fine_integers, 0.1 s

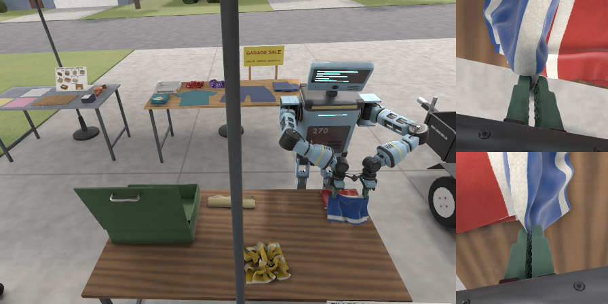R 443 -22 130, 10 -5 -99, 100 1 10, 3. L 443 150 130, 9 1 -100, -99 4 -9, 8. Base. Camera 1659 -533 1265, -83 -6 -56, -4 100 -5
44267,-2248,13005,21379,21620,535,311,44304,14955,12970,-21228,22101,-872,754,0,0,0

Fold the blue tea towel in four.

43210,-1964,12803,21244,21654,819,42,43430,14987,12768,-21062,22121,-987,480,-1,-2,0
